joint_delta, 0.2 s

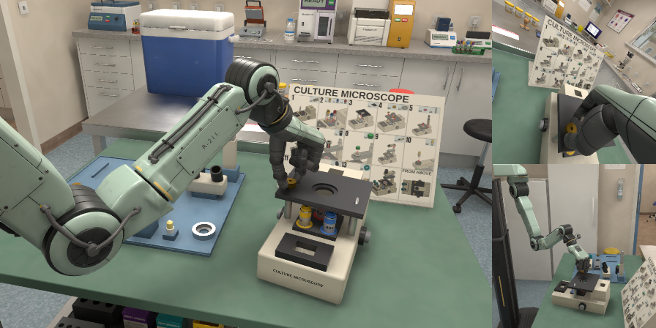R joints 51 23 101 -2 -86 2, 479 -480 168, 1 -2 -100, 58 -81 2, 10, tips 19 36 149, 21 75 150, 8 54 76, -14 52 68. Torso joints 743. Camera -233 -367 561, 89 -2 -45, -1 -100 3

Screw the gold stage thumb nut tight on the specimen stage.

R500500500500500500497t500499500i501501500m500500502r500500502
